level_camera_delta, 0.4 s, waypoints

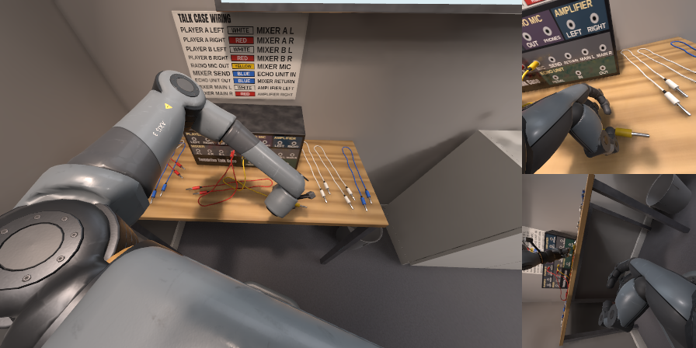R 144 708 -97, -82 -19 54, 40 48 78, 12, tips 18 26 108, 26 66 109, 6 44 75, -13 40 67. L 119 615 351, 38 92 3, 23 -6 -97, 12, tips 17 -26 107, 26 -66 109, 6 -44 75, -13 -40 67. Base. Head 21 52. Camera 1439, 0 79 61, 100 0 0

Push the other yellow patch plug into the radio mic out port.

R500500500500500500501t500500500i499500500m500500500r500500500 L501510497500501500499t500500500i500499500m500500500r500500500 B500500500 E499500
